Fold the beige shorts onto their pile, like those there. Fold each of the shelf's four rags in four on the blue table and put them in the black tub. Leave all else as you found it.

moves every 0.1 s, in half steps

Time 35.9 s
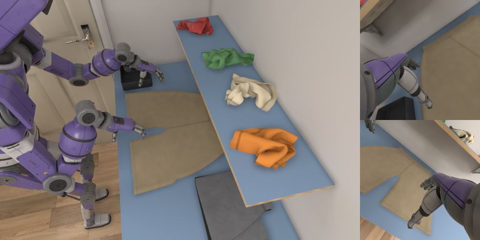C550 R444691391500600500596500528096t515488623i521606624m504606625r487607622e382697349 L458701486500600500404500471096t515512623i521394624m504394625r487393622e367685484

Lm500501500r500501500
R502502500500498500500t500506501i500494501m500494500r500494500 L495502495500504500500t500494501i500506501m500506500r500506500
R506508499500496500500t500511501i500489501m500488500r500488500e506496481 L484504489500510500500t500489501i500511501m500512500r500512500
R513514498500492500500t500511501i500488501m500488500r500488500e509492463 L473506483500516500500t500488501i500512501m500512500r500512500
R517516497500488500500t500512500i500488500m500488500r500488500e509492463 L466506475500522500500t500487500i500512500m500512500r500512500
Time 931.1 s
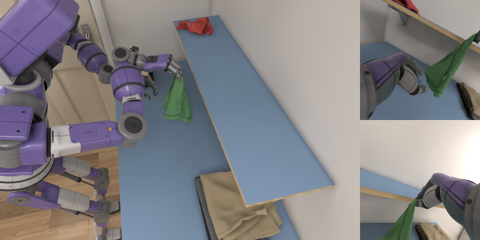C550 R497643432569572503571433478000t514538625i520549625m504547625r487547621e458647364 L464687449563553442432500427030t515475624i521431625m504430625r487430622e364637504

hold
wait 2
L503500493500498500500
L505502485500494500500
L511502476500490500500
L514500470500486500500
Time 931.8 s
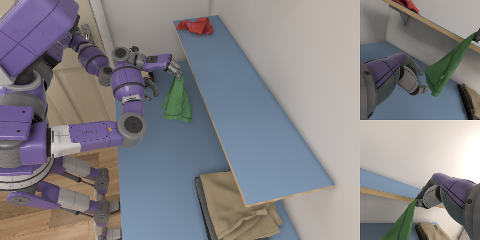C550 R497643432569572503571433478000t514538625i520549625m504547625r487547621e458647364 L465687446565553445435500424030t515475624i521431625m504430625r487430622e367642503

L518500467500484500500
L521502465500482500500
L521504463500480500500
L521504465500478500500
L522504471500480500500
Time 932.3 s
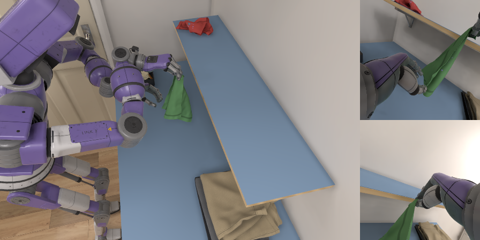C550 R497643432569572503571433478000t514538625i520549625m504547625r487547621e458647364 L471688437574553457450500413030t515475624i521431625m504430625r487430622e380658495

L521506475500482500500
L517506483500484500500
L510506488500488500500
R500500500
L502500498
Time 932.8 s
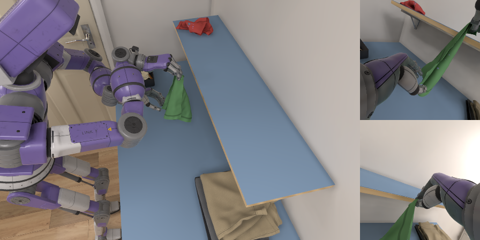C550 R497643432569572503571433478000t514538625i520549625m504547625r487547621e458647364 L475689433578553467461500408030t515475624i521431625m504430625r487430622e387667488

hold
hold
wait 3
L502502502
L505502505
L509502508
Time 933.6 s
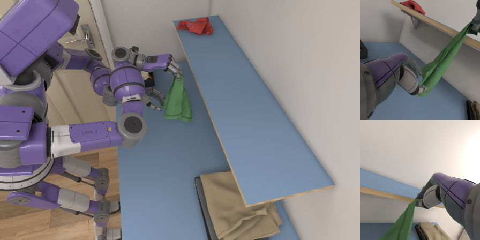C550 R497643432569572503571433478000t514538625i520549625m504547625r487547621e458647364 L476690434578553467461500408030t515475624i521431625m504430625r487430622e387667488

L511504508
L513504507
L513504507
L513506507
L513506505
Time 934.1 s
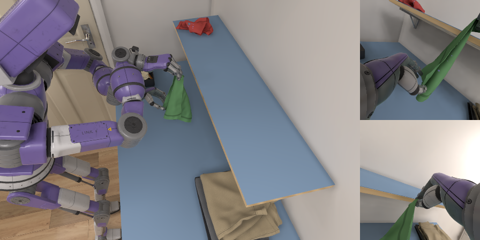C550 R497643432569572503571433478000t514538625i520549625m504547625r487547621e458647364 L479691436578553467461500408030t515475624i521431625m504430625r487430622e388666488

L509504504
L507502503
hold
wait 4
L500500498t500498500m500502500r500503500
Lt500496500i500503500m500504500r500505500
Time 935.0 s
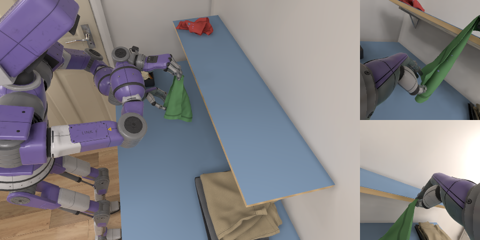C550 R497643432569572503571433478000t514538625i520549625m504547625r487547621e458647364 L481691436578553467461500408029t515475624i521431625m504431625r487431622e388666488

L498500498t500496500r500505500
L498500498t500496500m500504500r500505500
L499500496t500496500i500503500m500504500r500505500
Lm500504500r500505500
L498500498t500497500i500503500m500504500r500506500
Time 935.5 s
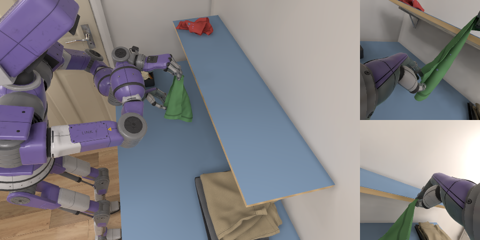C550 R497643432569572503571433478000t514538625i520549625m504547625r487547621e458647364 L480691435578553467461500408018t516469624i521435625m504437625r487439622e389667487

L498500498t499497500i500503500m500504500r500506500
L498500498t499496500m500504500r500506500
L498502498t500496500i500503500m500504500r500506500
Lt500496500i500503500m500504500r500506500
L500500500t500496500i500503500m500504500r500506500
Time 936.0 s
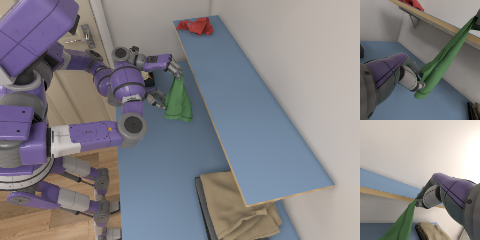C550 R497643432569572503571433478000t514538625i520549625m504547625r487547621e458647364 L480691435578553467461500408007t515464624i521440625m504443625r487449622e389667487

Lt500496500i500503500m500504500
Lt500496500i500503500m500504500
Lt500496500i500503500m500504500
Lt500496500i500503500m500505500
Lt500495500i500504500m500505500
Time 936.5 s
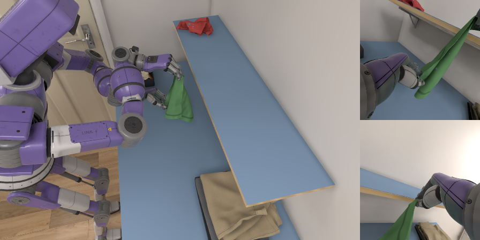C550 R497643432569572503571433478000t514538625i520549625m504547625r487547621e458647364 L480691435578553467461500408000t515459625i521444625m504449626r487453622e389667487

Lt500494500m500505500
Lt500493499i500505500
Lt500498499i500506500
Li500507499
Lt500496498i499507498
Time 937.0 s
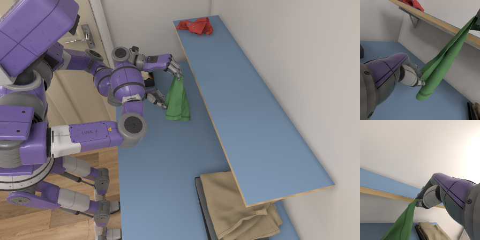C550 R497643432569572503571433478000t514538625i520549625m504547625r487547621e458647364 L480691435578553467461500408000t515461626i522447626m503451627r487453622e389667487

Lt500486497i499505498m501504498
Lt501480495i499507497m501505497
Lt501476493i499509496m501507496
Li499511496
hold
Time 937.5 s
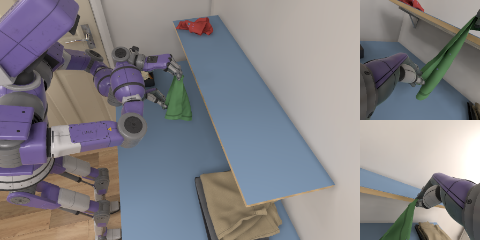C550 R497643432569572503571433478000t514538625i520549625m504547625r487547621e458647364 L480691435578553467461500408000t516457626i522445627m503450627r487453622e389667487

Lt501480493
hold
hold
hold
hold
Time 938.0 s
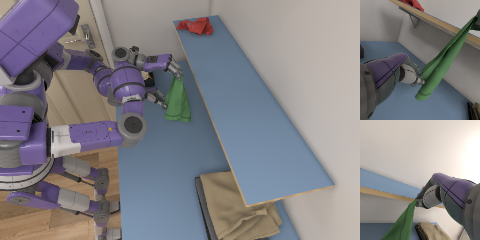C550 R497643432569572503571433478000t514538625i520549625m504547625r487547621e458647364 L480691435578553467461500408000t516456626i523445627m503451627r487453622e389667487

hold
hold
hold
hold
hold
